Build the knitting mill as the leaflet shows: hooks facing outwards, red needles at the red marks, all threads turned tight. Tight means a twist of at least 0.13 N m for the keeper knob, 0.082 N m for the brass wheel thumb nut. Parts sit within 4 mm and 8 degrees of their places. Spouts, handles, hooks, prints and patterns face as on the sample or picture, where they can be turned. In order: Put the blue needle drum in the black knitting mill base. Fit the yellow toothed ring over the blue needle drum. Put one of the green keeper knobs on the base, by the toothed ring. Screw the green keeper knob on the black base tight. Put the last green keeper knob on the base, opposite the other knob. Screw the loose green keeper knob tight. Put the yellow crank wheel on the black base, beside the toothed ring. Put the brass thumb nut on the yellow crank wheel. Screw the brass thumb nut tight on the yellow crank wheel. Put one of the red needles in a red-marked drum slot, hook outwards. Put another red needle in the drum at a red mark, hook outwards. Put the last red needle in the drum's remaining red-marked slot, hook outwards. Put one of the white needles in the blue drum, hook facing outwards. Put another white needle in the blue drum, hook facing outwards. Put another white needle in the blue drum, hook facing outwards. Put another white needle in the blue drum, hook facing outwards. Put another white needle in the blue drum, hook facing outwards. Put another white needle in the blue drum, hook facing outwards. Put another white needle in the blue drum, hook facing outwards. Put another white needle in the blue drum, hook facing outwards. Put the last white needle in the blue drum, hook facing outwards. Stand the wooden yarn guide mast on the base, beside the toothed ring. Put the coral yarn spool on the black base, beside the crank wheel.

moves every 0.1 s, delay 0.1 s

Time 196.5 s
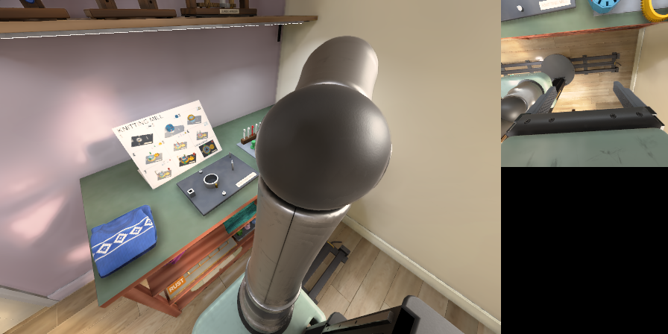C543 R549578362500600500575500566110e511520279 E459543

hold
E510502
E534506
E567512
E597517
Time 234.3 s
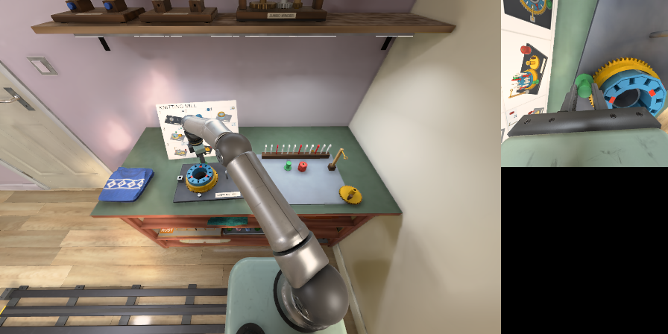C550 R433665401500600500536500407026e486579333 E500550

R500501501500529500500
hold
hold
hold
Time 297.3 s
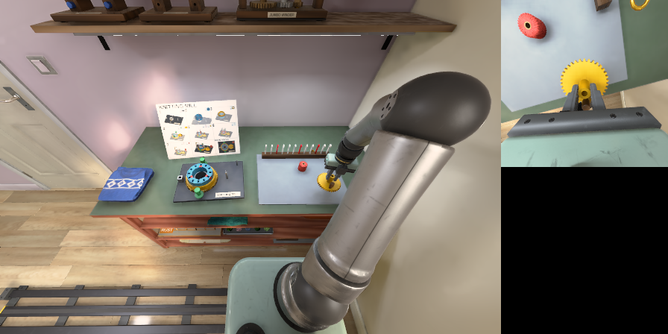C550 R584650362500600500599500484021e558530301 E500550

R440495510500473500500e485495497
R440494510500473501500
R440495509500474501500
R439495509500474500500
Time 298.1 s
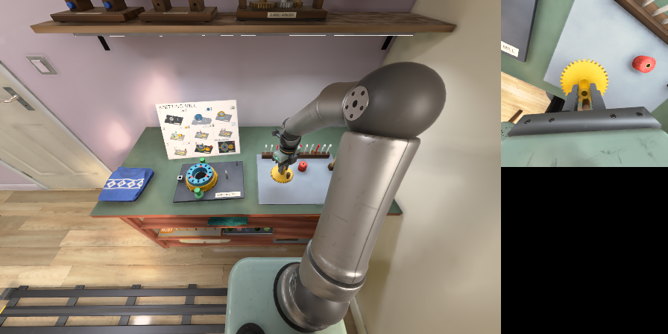C550 R531645370500600500578499562021e543528301 E500550

R440495510500474501500
R440495509500473500500
R439494510500473500500
R440494510500474500500
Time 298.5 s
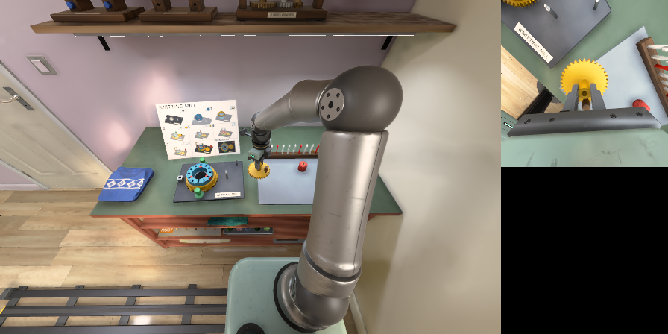C550 R504643374500600500547500588021e536530307 E500550

R440495509500474500500
R440496509500474500500
R446504509500476500500
R455514508500480501500
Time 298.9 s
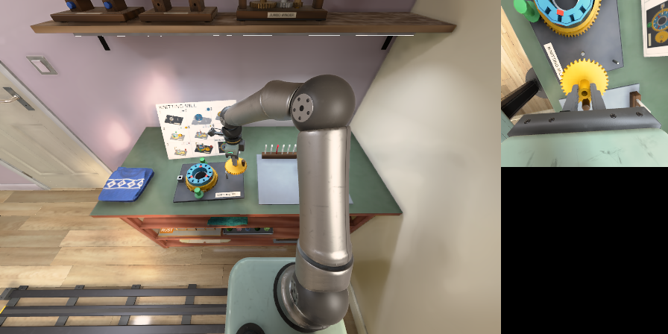C550 R478641378501600500509500600021e528537316 E500550

R472520504500487501500
R489520501
R499512501
R501504501
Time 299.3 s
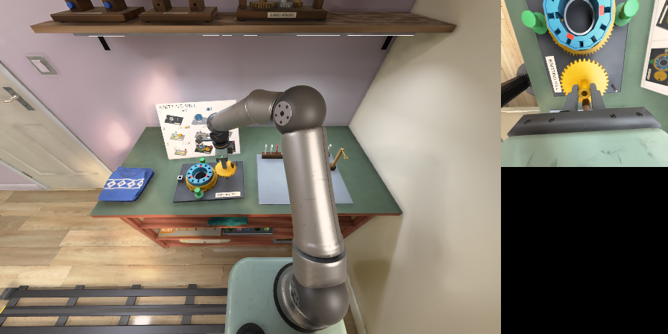C550 R467650379500600500493500600021e521544323 E500550

R501500500500500500500
hold
R500500500
R500504499
R500508499
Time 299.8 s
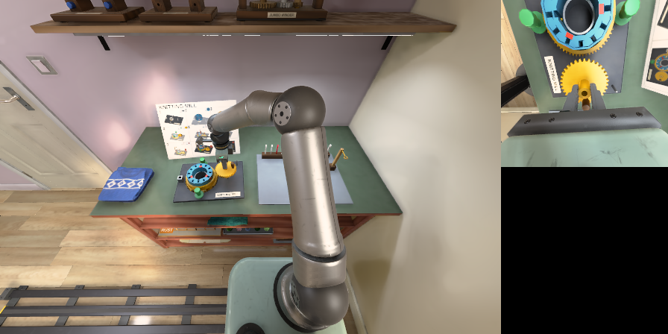C550 R467650380500600500493500600021e521545324 E500550

R500510500
R500510500
R500509500
R500507500
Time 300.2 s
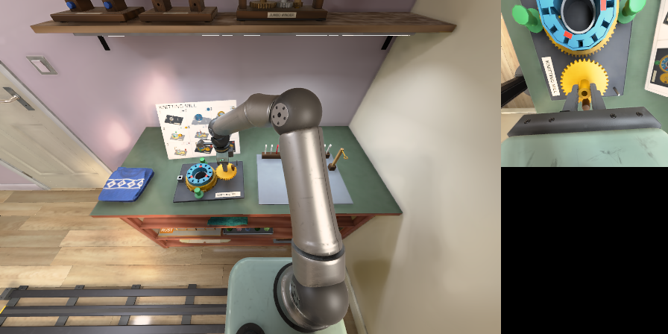C550 R467655380500600500493500600021e521546325 E500550

hold
R501501500
hold
hold
R500506500
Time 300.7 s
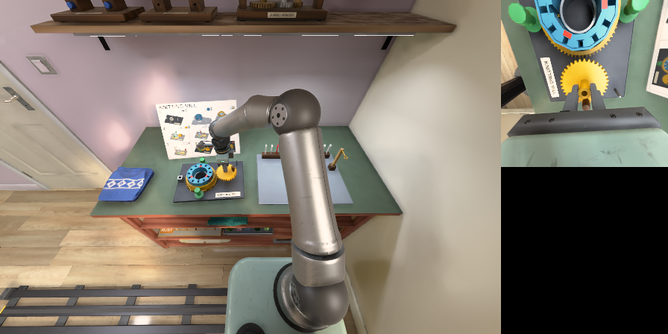C550 R467656380500600500493500600021e520547326 E500550

R500514500
R500520500
R501522500
R501519500
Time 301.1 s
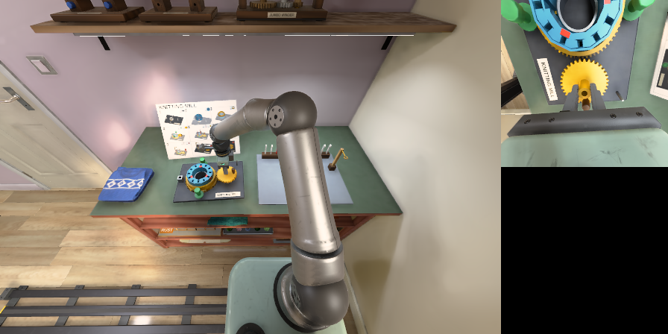C550 R467661380500600500493500600021e519549328 E500550

R501514500
R501507500
hold
hold
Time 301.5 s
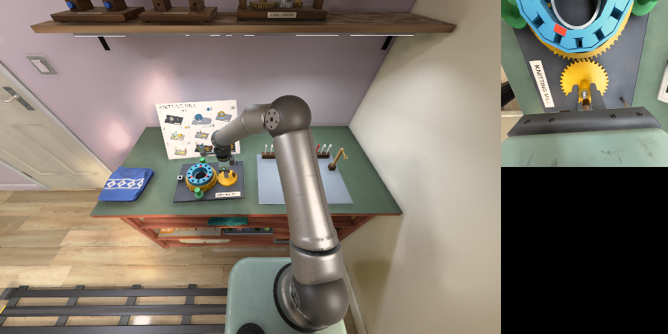C550 R467668380500600500493500600021e518552330 E500550

R500501500500500500511
hold
hold
hold
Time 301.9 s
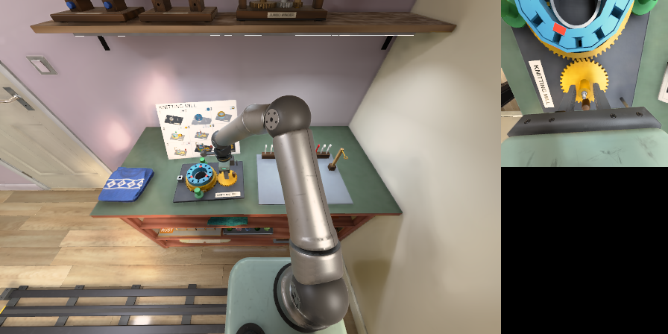C550 R467668380500600500493500600032e518552330 E500550

R500498499
R500488500
R502477501
R510464504500504499500
R520458508500508500500e518481486
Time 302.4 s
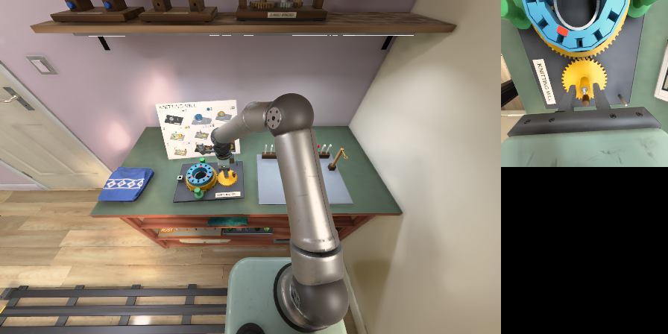C550 R468663380500600500493500600032e519550329 E500550

R535469515500513500500e523486490
R550486521500518500500
R555495523500521500500
R557497523500521500503
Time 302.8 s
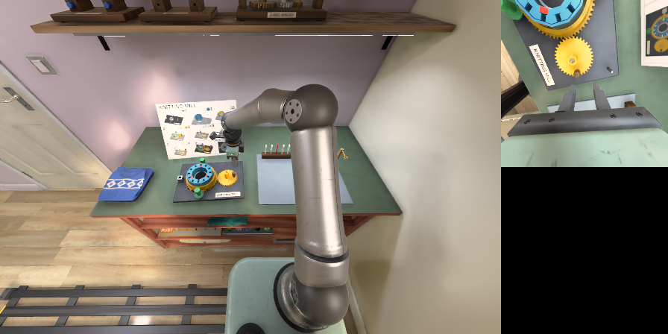C550 R482650386500600500512500599032e528543324 E500550

R556498523499520500500
R556498523500521500500
R556497523500521499500
R555497522500521500500
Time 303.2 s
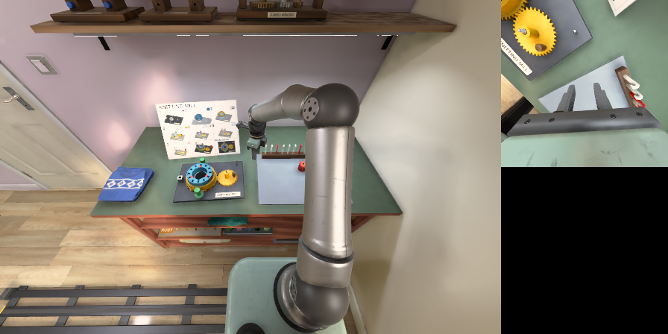C550 R507649396500600500543500590035e537544324 E500550

R556498523500521500500
R556498523500520500503
R555498523500520499500
R556498523500521499505
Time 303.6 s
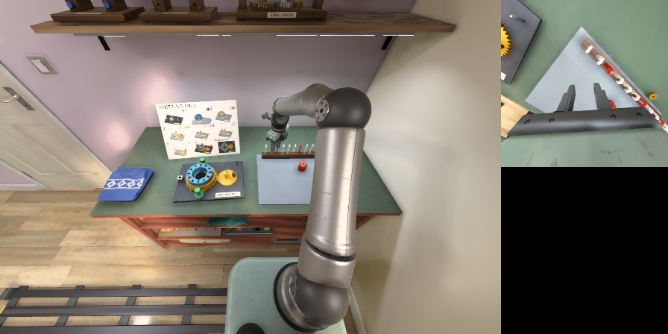C550 R532648406500600500569501572037e545547327 E500550

R556497523500521500500
R556497523500521500500
R556498523500521500500
R555499523501520500500
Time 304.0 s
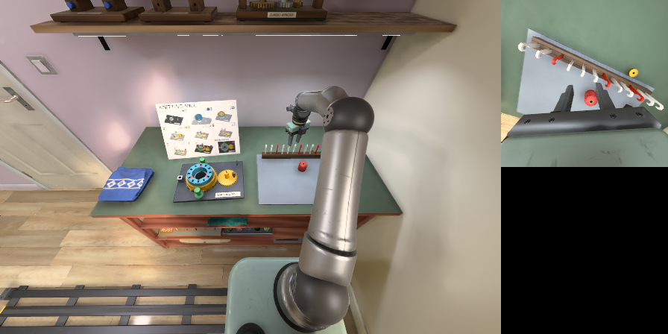C550 R557646417500600499588501547042e553555333 E500550

R555501523501520499500
R551506522500519499500
R542519518500516500500
R531530513500512500500
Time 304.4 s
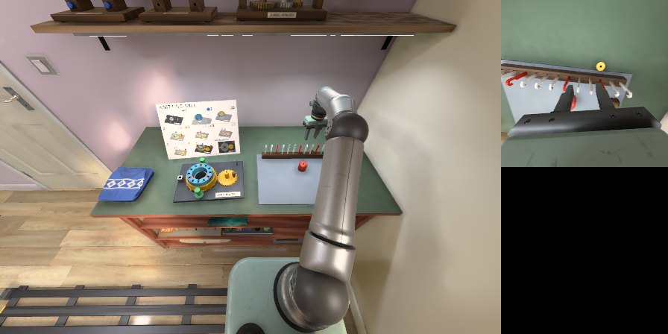C550 R580647427500600499598500518042e561571340 E500550

R519535508501507500500
R509537504501503499500
R503532501
R500525501500500500500
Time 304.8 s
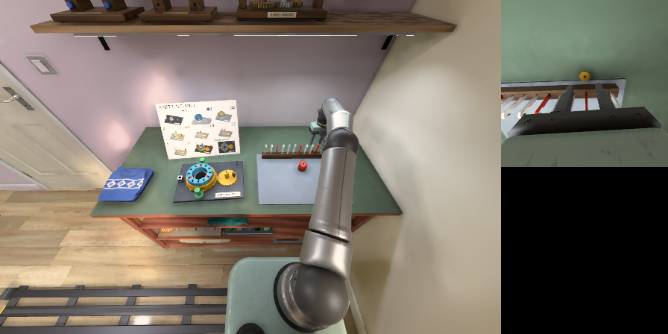C550 R590662430500600499600500505042e565586345 E500550

R500513501
R500504500
hold
hold
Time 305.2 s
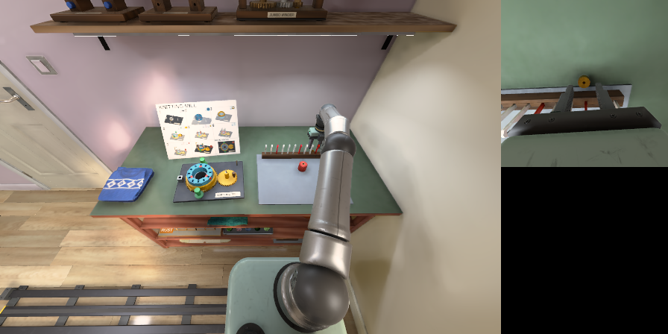C550 R590668431500600499600500505042e566590346 E500550

R500501502500507500500
R500504504500514500500
R500511504500514500500
R500517503500510500500
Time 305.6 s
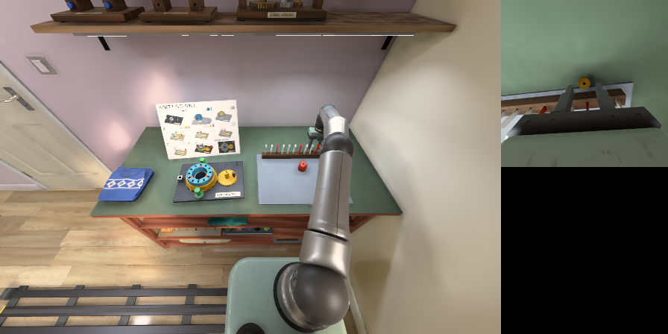C550 R590669431500600499600500495042e565592347 E500550

R500520502500505500500
R500519501
R500511500
hold
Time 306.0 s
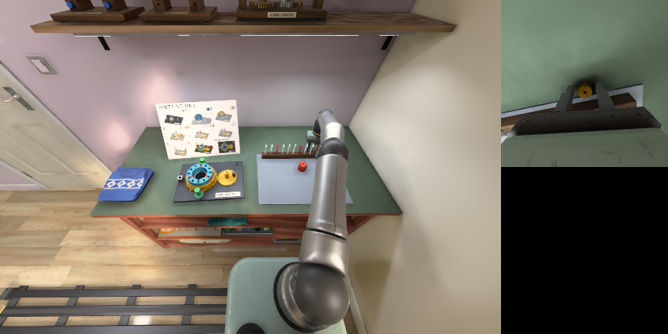C550 R590677432500600499599500486042e565598348 E500550

hold
R500500500500500500481
hold
hold
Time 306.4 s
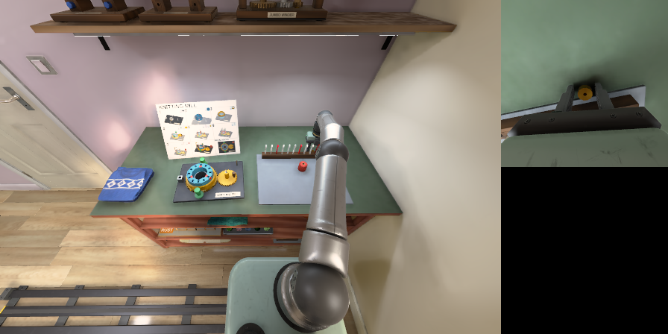C550 R590678432500600499599500486026e565599348 E500550

hold
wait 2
R500489500
R500476500
R500460499
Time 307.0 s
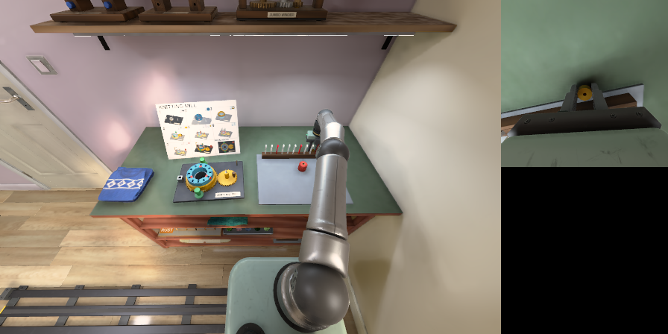C550 R590675432500600499599500486026e565598348 E500550

R497450498500498500500
R488445495500490500500
R478449491500482500500
R470463487500475500500
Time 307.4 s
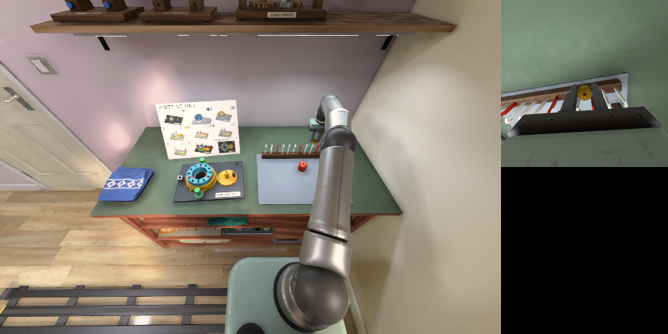C550 R586653431500600500600500496026e564584345 E500550

R465477485500471500500
R464488484500469500500e492465484
R463494484500469500500e494472485
R464497484500469500500
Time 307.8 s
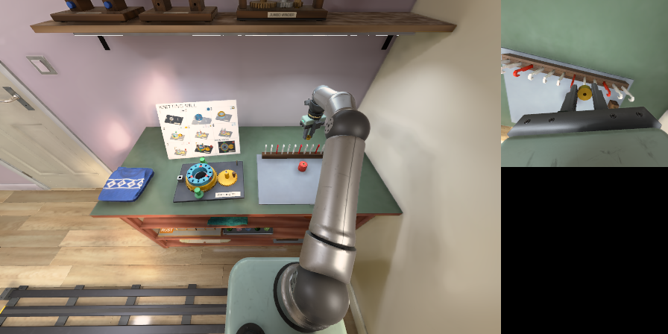C550 R571644424500600500592500539026e559565338 E500550

R463497484499470500500
R464497484499470500500
R464498484500469500500
R464497484500469501500
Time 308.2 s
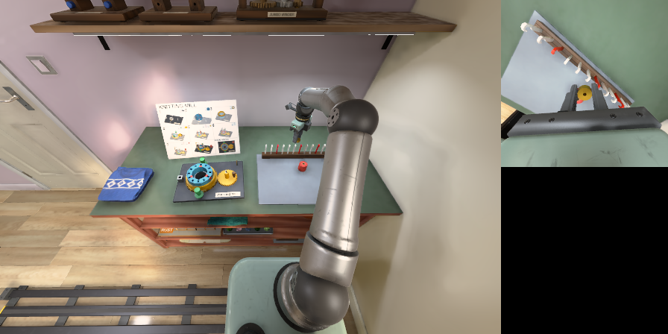C550 R555643417501600500564500577026e555555332 E500550

R464497484500470500500
R464498485500470500500
R463497484500470500500
R464497484500470500500
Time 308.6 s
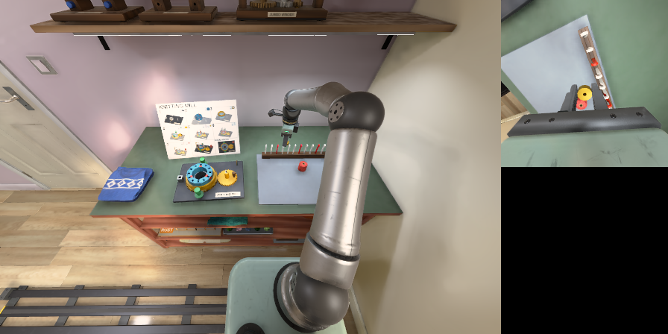C550 R539642410500600500522500598026e552549328 E500550

R463497484499469500500
R463497485499469501500
R464498484500470501500
R464498484500470500500
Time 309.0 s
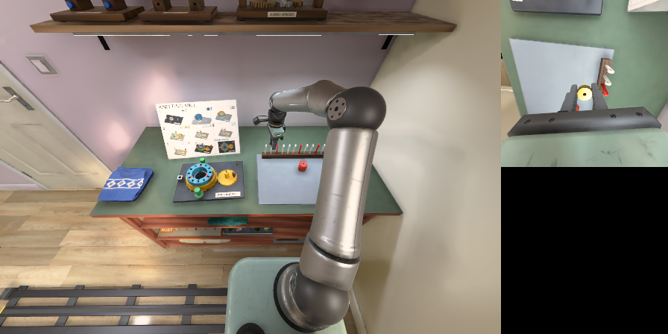C550 R523641402500600500475500597026e549545325 E500550

R463497484500470500500
R464497484500470500500
R464497484500469501500
R463498484499469500500
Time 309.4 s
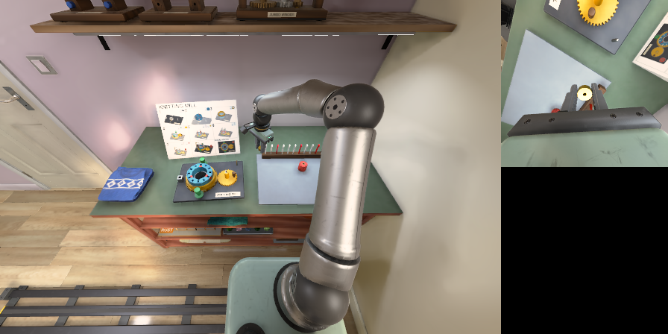C550 R507640395500600500434500575026e546543323 E500550

R464498484500470500500
R464498484500470501500
R464497484500470501500
R463498485500469500500
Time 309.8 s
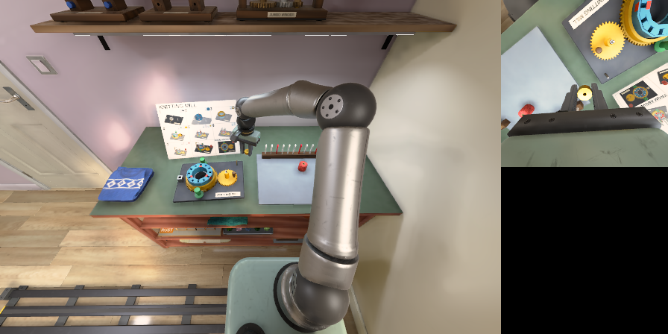C550 R491639388499600500407500537026e543543323 E500550

R463500484500469500500
R464506484500470500500
R466515485500472500500
R473526488500478500500
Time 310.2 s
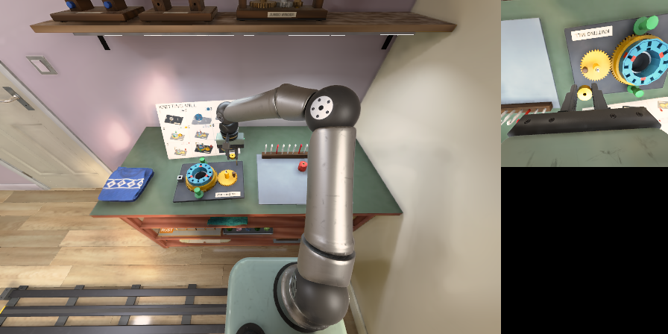C550 R475640381500600500400500491026e538545326 E500550

R482534492500485500500e493519518
R491532496500492500500e496517515
R496525499500497501500
R500513500
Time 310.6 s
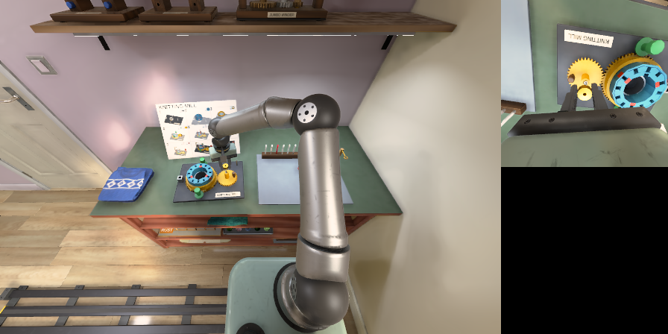C550 R468654378500600500404500471026e534553333 E500550

R501504500
hold
R500499500
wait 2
R500504500
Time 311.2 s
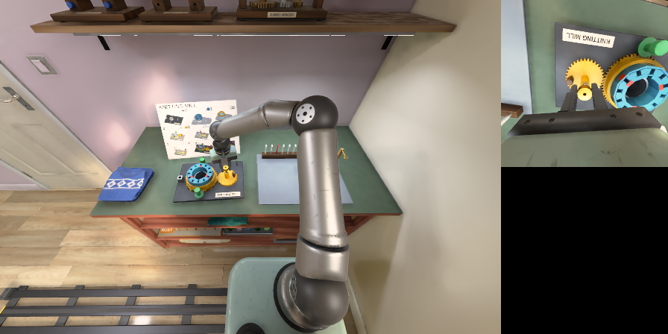C550 R468656378499600500404499471026e534554334 E500550

R499509500
R499511500
R499510500
R500507500
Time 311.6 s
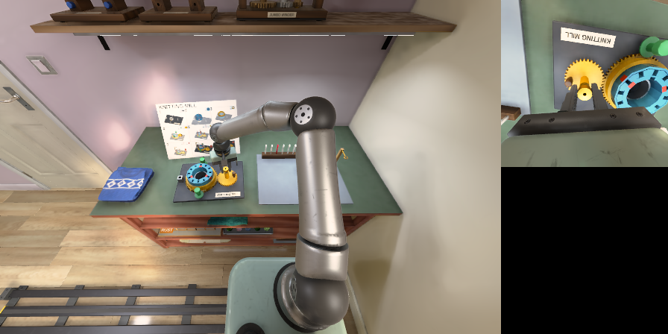C550 R468659378499600500404499471026e534555335 E500550

R500502500500500499500
hold
hold
R499500501500521500500
